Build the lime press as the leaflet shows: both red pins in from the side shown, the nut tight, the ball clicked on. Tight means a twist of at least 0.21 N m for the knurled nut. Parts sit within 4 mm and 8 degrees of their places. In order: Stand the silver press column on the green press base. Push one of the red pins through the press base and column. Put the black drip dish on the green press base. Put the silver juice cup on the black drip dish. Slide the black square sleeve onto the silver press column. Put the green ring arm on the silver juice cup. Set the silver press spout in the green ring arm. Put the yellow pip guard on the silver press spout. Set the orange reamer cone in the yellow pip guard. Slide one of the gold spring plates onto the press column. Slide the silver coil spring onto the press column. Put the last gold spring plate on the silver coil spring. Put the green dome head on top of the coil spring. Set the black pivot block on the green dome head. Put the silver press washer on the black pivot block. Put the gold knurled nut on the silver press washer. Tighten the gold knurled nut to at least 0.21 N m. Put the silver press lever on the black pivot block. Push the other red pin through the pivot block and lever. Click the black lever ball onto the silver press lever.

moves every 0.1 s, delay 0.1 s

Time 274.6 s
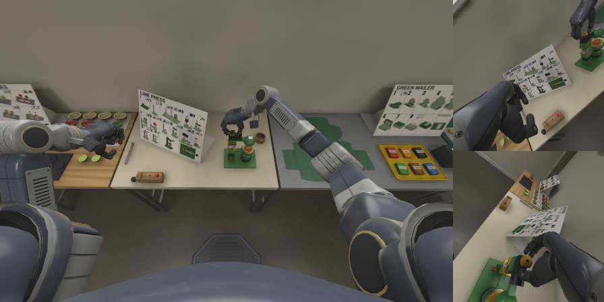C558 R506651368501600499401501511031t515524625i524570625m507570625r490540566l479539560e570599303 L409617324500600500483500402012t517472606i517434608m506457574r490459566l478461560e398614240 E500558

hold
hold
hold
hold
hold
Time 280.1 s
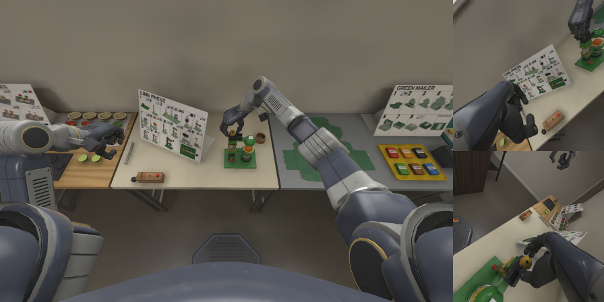C558 R505651368500600500402500478031t515524624i523570625m506570625r490540566l479539559e563594308 L410617324500600500483500402012t517472606i517434608m506457574r490459566l478461560e398614239 E500558

hold
Rm500499500
R500500499500502500500t500504500i500496500m500495500
R500499499500506500500
R502500499500522499500i500496500m500496500e520512488
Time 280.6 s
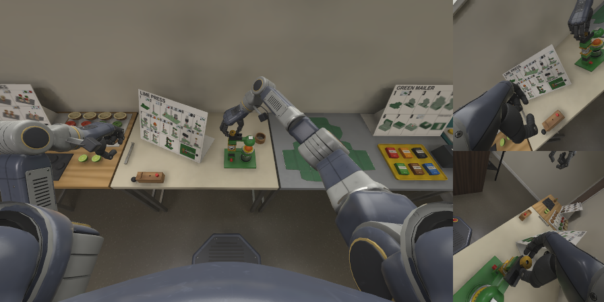C558 R505651368500600500402500480027t515525624i523568625m506567625r490540566l479539560e562594308 L409617324500600500483500402012t517472606i517434608m506457574r490459566l478461560e398614239 E500558

R502500499500539499500t501503500i500499500
R501500498500546500500t502513497i499495499m500495498r500500498l500501498
R501499498500548501500t503523492i499490497m499490495r500500497l501500497e513530471
R500498499501548501500t503523492l501501497
R500498501501547500500t502521493i499488496m500489496r500500497l501501497
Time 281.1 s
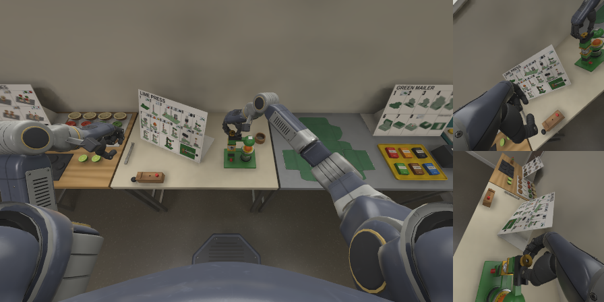C558 R505651368501600499415501552020t515530623i524565625m506564624r490540564l479539557e573606296 L409617324500600500483500402012t517472606i517434608m506457574r490459566l478461560e398614240 E500558

R500498501500547500500t502517495i498489497m500490497r500500497
R500498500500548500500t502516495i498490497m500492497l500500498
R501498500500550500500t502513496i499494498m500494498r500500497l500500498
R501499500501552499500t502510498i499495499m500496499l500500498
R502499500501553499500t502508498i499496499m500497499r500501497l500501498
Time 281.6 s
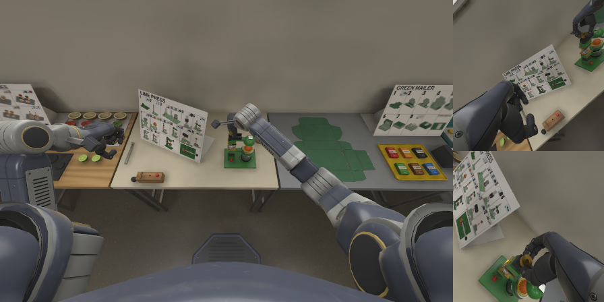C558 R506651369499600499489501599020t514529624i524564625m506563625r491540560l479540554e567615289 L409617324500600500483500402012t517472606i517434608m506457574r490459566l478461560e398614240 E500558

R502499500500554499500i499497499l500501498e462488520
R502499500500554499500t502507498m500498499
R503499500500553499500i500498499r499501499l500501499
R503499499499552499500t503509498
R502498499499549499500t503513497i499497500m500497499r499501499
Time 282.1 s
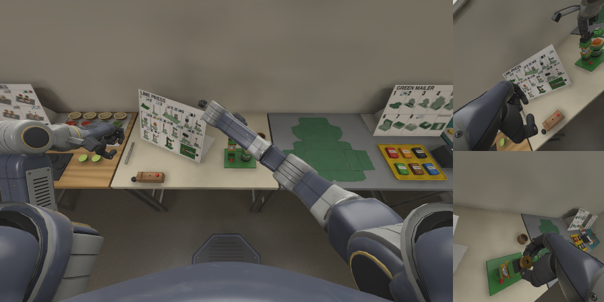C558 R506651369499600500577501564022t513527624i524564624m506563625r490541557l478542551e547610298 L410617324500600500483500402012t517472606i517434608m506457574r490459566l478461560e398614240 E500558

R502498499499544499500t504517496i499496499m500495498r500501499
R502499498500530499500
R502499498500513500500t505514497r500501499
R503498498499503500500t505512497m500496499
Ri499497499
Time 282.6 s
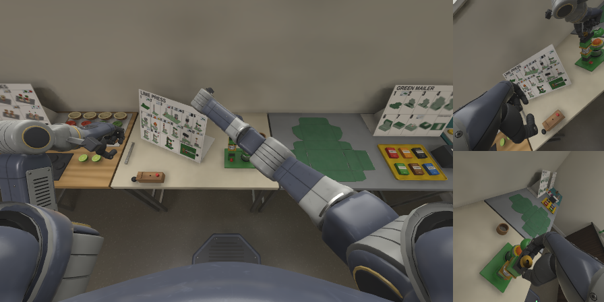C558 R506651369499600501599501515021t513528624i523564625m506563625r490542556l478542551e530598303 L410617324500600500483500402012t517472606i517434608m506457574r490459566l478461560e399614240 E500558

Rt504510498m500497499
R502499499t501505499i500499500m500499499
R502499499499498500500t499500500i501500500m500501500
R502499499499484500500t500499500i500502500m500502500
R502499499500468500500t500498500i500503500m500503500e532524493
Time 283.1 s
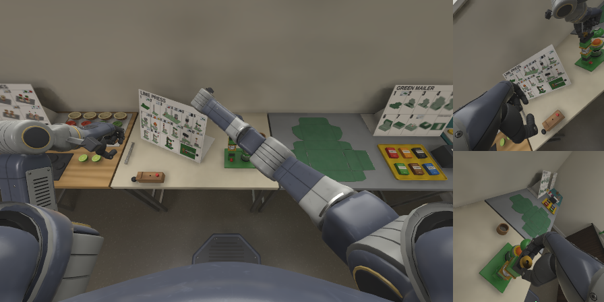C558 R506651369500600500598500519023t513526624i524564625m506564625r490543556l478542551e530597303 L410617324500600500483500402012t517472606i517434608m506457574r490459566l478461560e398614240 E500558

R502500499500457500500t500498500m500503500
R501500498499451500500
R501499498499448500500
R500499498500448500500t500500499e543518482
R499500498500447500500
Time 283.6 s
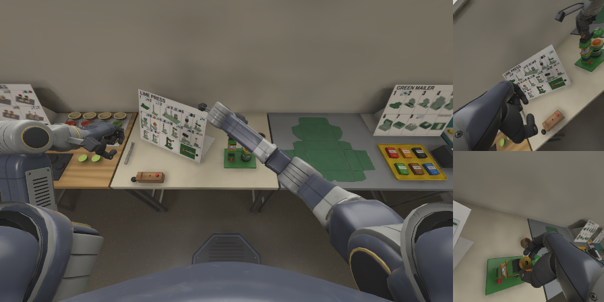C558 R506651369500600499549501587029t513523625i523567625m506567625r490543556l478542551e550611296 L410617324500600500483500402012t517472606i517434608m506457574r490459566l478461560e398614240 E500558

R499500498500447500500t501500500i500501500m500502500r500499504l500498502
R500499499500448501500i500502500l500499503e533501489
R501499499500449501500m500502500r500497504l501498506
R501499499500450501500t501501500r500499505l500500504
R501499500500451501500r500499505l500500502
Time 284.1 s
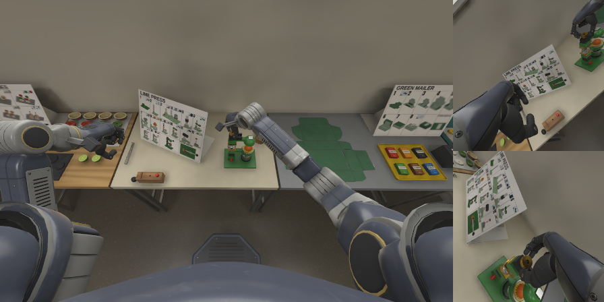C558 R505651368501600499455501589031t514523624i523569625m506569625r490540561l479540556e569614289 L409617324500600500483500402012t517472606i517434608m506457574r490459566l478461560e398614240 E500558

R501499500500452501500i500501500r500501503l500500502
R501500499499452501500r500500502
R500499499499452501500r500500502
R500498499499452501500l500500501
R500498498499453501500
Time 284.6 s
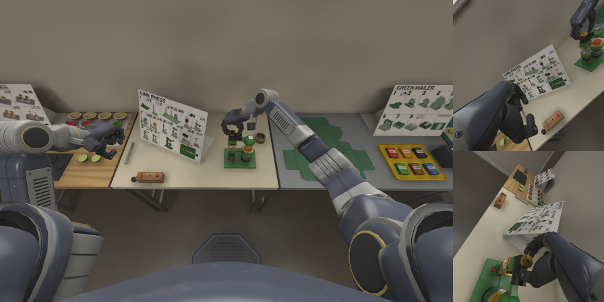C558 R505652368501600500402501520031t515524624i523570625m506569625r490540566l478540558e571604299 L409617324500600500483500402012t517472606i517434608m506457574r490459566l478461560e398614240 E500558

R499497498500464501500
R499497498500483501500l501499501
hold
hold
hold
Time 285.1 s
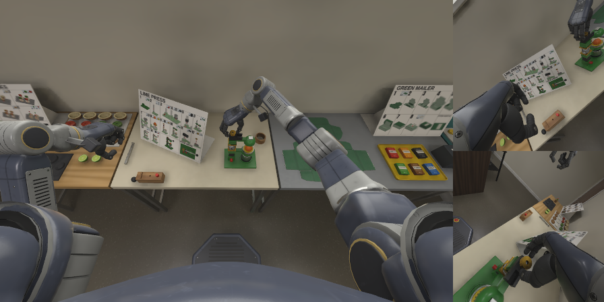C558 R505651368500600500402500478031t515524624i523570625m506569625r490540566l479539560e562594308 L410617324500600500483500402012t517472606i517434608m506457574r490459566l478461560e398615239 E500558

hold
R501499499500501500500t500504500i500498500m500496500
R501499499501506500500i500497500
R501500499501522499500t500504500m500496500
R502500499500539499500t500499500i500497500e529524476
